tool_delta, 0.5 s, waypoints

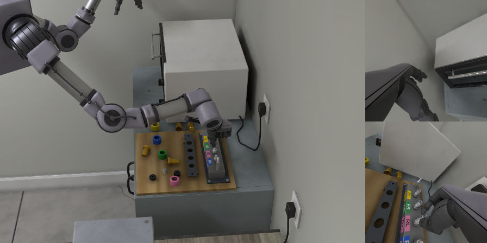R 113 1265 1584, 0 100 0, 43 0 90, 0, tips 15 35 124, 21 57 126, 5 43 69, -12 41 61, -27 38 55. L -240 1026 2212, 0 100 0, -82 0 -57, 96, tips 15 12 123, 26 -105 124, 5 -106 125, -16 -106 122, -40 -102 103. Base. Camera 1354, 0 59 80, 100 0 0

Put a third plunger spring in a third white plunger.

R499498509500501500499t501504499i500495499m500500500r500500500l500500500 L500500500 B500500500
